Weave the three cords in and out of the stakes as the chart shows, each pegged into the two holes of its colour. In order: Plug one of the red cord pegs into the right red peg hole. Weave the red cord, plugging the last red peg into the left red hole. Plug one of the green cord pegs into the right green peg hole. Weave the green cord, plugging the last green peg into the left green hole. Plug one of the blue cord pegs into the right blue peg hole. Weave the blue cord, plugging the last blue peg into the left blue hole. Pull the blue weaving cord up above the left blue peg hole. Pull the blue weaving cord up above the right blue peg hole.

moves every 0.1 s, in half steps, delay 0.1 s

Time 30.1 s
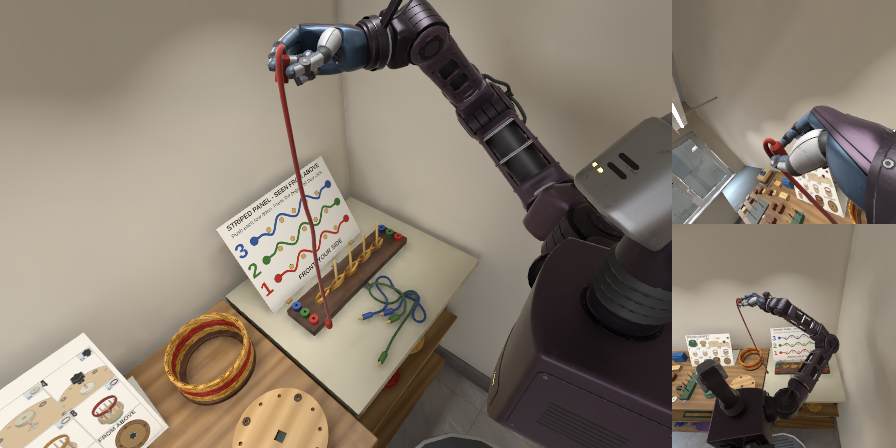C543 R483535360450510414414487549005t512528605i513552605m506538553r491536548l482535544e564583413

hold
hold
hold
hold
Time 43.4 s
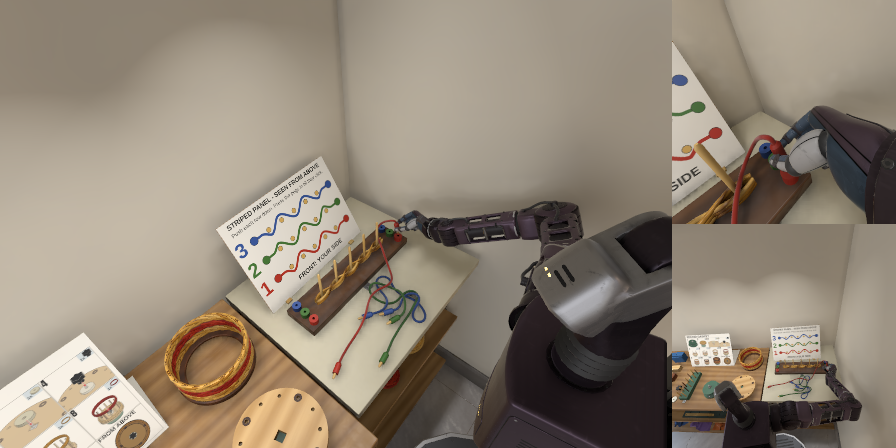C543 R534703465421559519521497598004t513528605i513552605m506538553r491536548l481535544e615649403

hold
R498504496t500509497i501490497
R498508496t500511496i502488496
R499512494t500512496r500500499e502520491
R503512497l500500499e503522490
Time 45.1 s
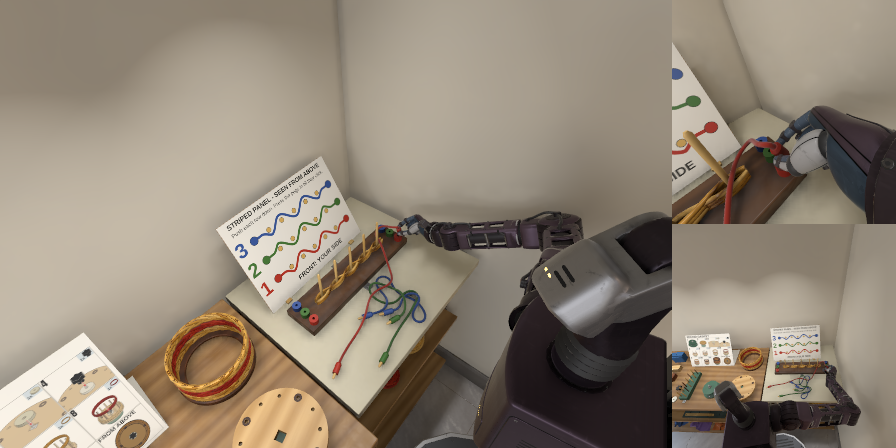C543 R536707464421558519521497598002t508530604i515551605m506538552r491536547l481535543e616655400

Rt511521491i503480491
Rt511524490i504478490
Rt510526489i504477490
hold
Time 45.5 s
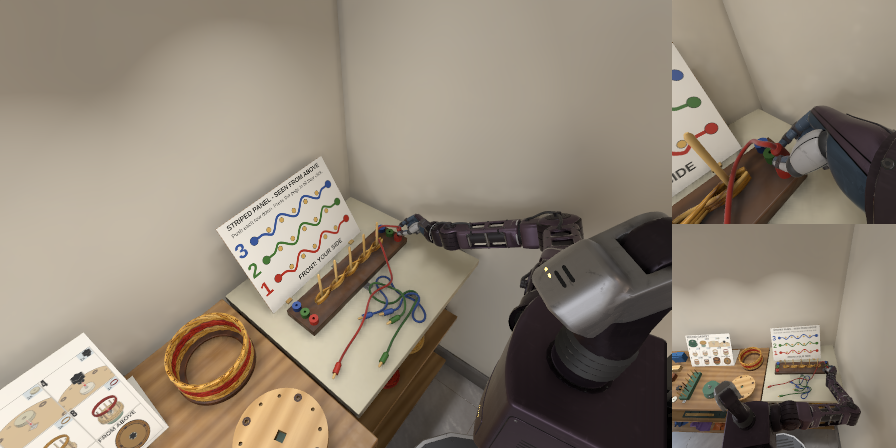C543 R536707464421558519521496598003t509529604i514551605m506538552r491536547l481535543e616655400

R500500497t509522491i502480491
R500492497t509519492i502482492
R500484497t508516494i500484493e504492501
R498478499t506509497i498490496r500501499e507490501
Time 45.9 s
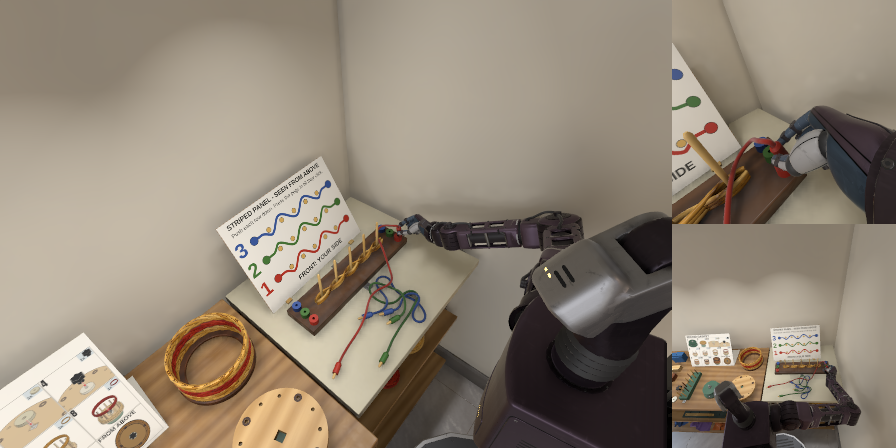C543 R536706464421559519521497598003t512530604i517551605m506538552r491536547l481535543e616654400

R497482497t501506498i500494498r500501500e504494501
R498490499t498506498m500500501r500500501l501500501e502496501
Rt497506498m500500502e500498500
R498498499t497506498
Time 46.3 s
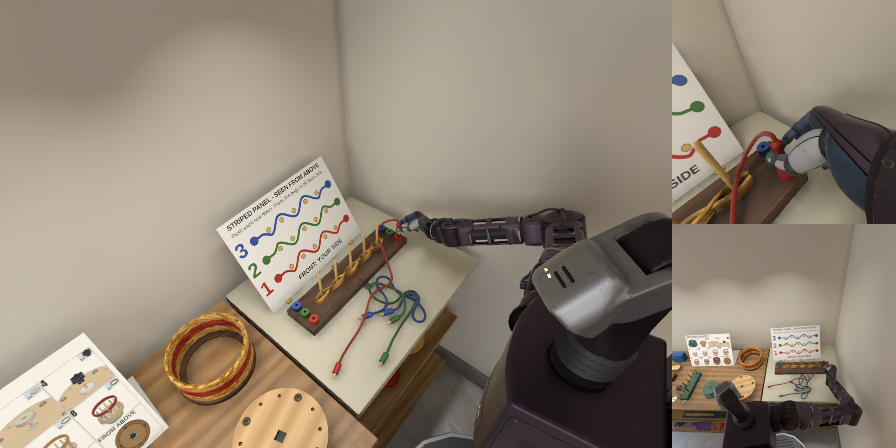C543 R536703464421559519521497598004t516528604i513552605m506538553r491536547l481535543e617653400

Rr500499501l500499501
Ri501494499m500500501
hold
Rt501507498i501493498m500499501r500500501
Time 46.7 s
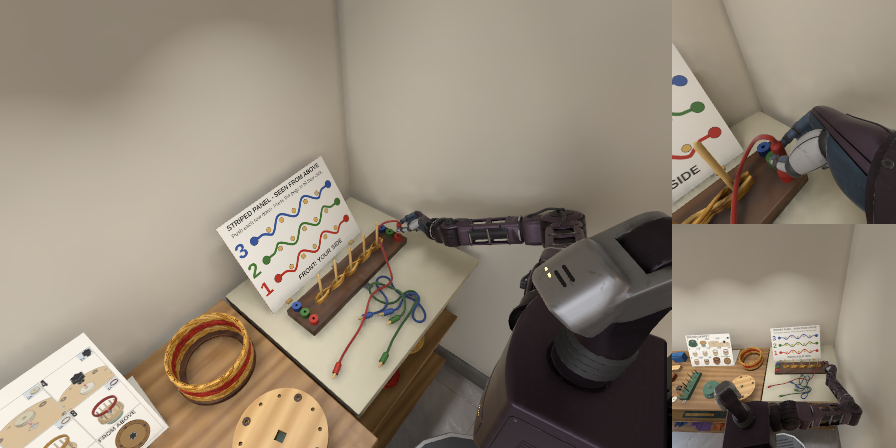C543 R536703464421559519521497598005t513528604i513552605m506538554r492535549l482534544e617653400

R497502500t502511497i502488496r500501500
R493506502t502512497m500500499r500501499l501501499e494518495
R492510501i502488496e494526492
R494512501t501512496r500500498l500501499e494526492
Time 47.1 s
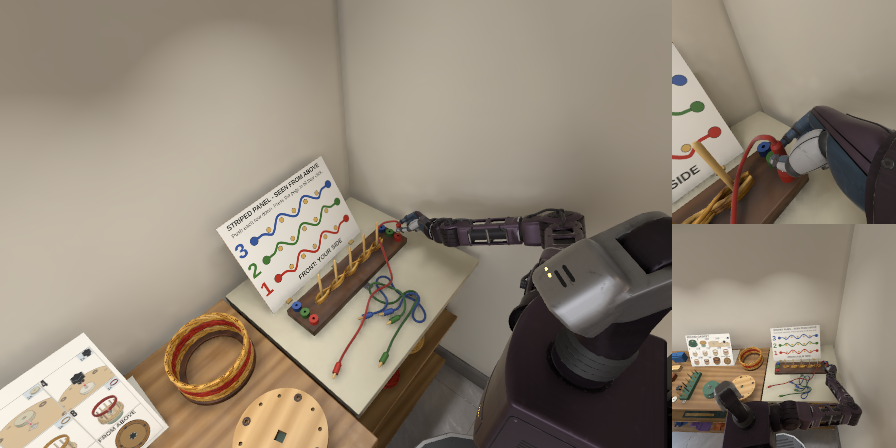C543 R535704464421559519521497598004t513528604i513552605m506537555r492536549l482534544e617654400

R498512499e495518493
R501512498e498514493
R503510497
R505508497m500501499
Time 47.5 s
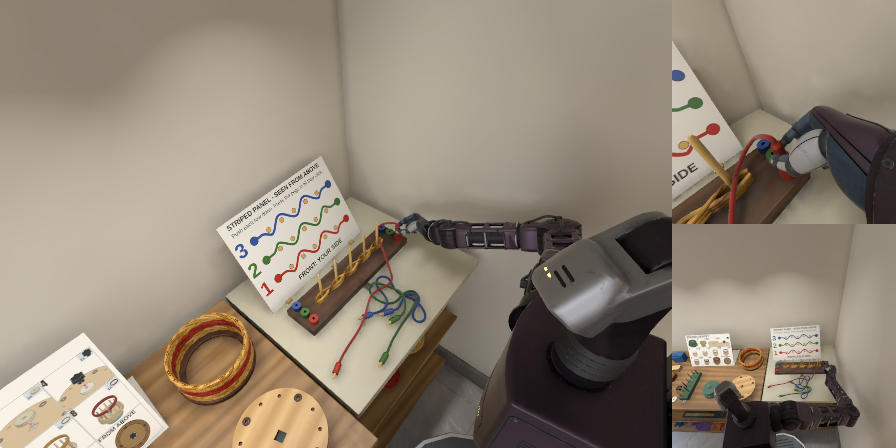C543 R535706464421558519521497598004t513529604i513552605m506537554r492536547l481535543e616658398

hold
R503502497
Rt500511496r500501500
Rt501514496i502486495
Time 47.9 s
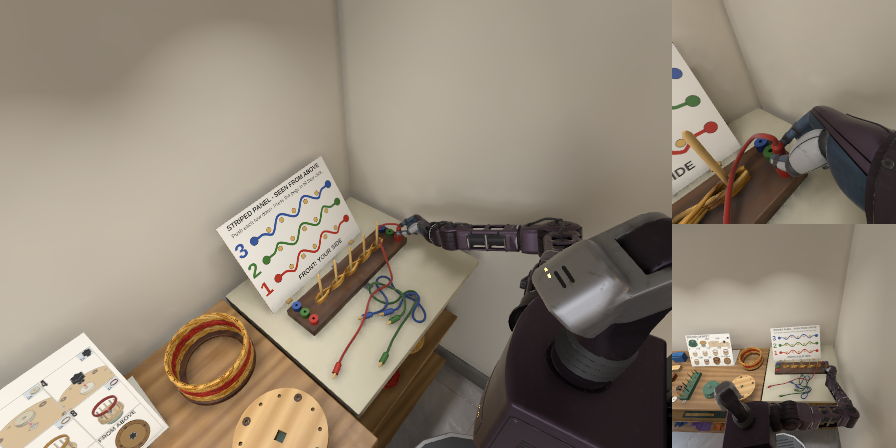C543 R535707464421558519521497598004t513529604i513552605m506538553r492536547l481535543e616659398

Rt501517494i503483493
R498502499t502523491i504477490
R498506499t503528487i505473486
R498508499t503530484i505470484
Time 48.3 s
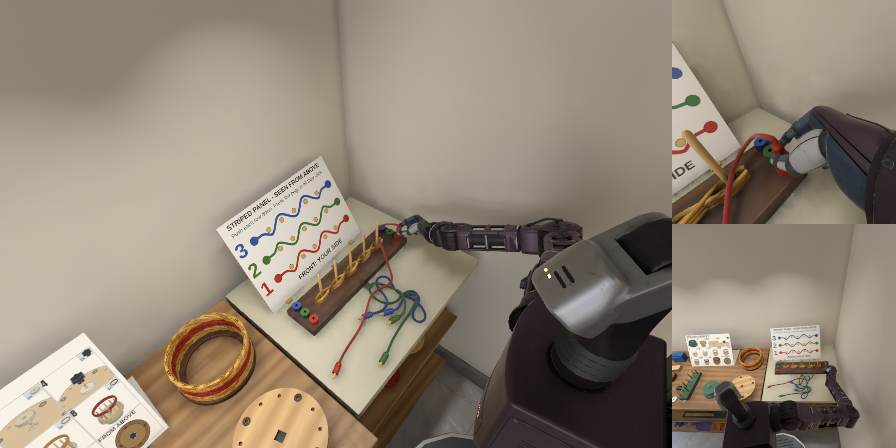C543 R535707464421558519521497598003t513529604i514551605m506538553r492537547l481535543e616659397

R500508497
R500508497t503530485
R500510497t503529485
R498512496
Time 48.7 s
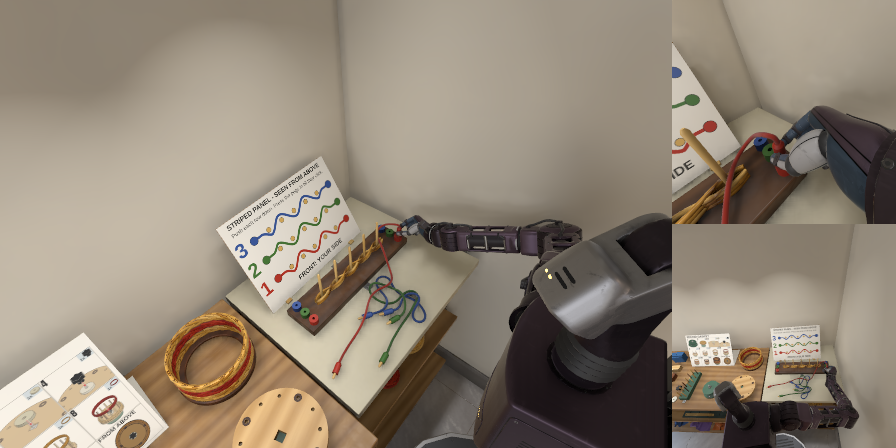C543 R536708464421558519521496598002t513530604i513552605m506538553r492537547l481535543e616660397

R498510496
R500512497
hold
hold
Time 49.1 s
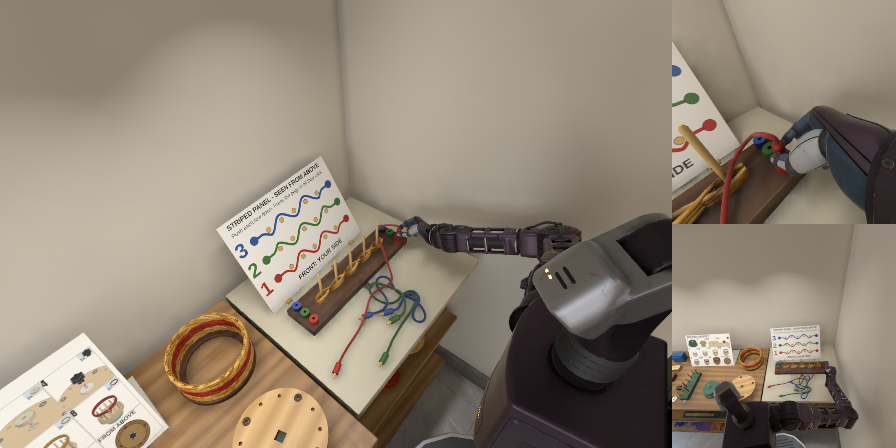C543 R535709464421558519521496598002t514530604i513552605m506538553r492537547l481535543e616661397

R498504496t501525488i505474487
R497500497t500511496i502488496
R498492499498498496500t500499500i500501500
R498486499499496494500t500497500i500503500
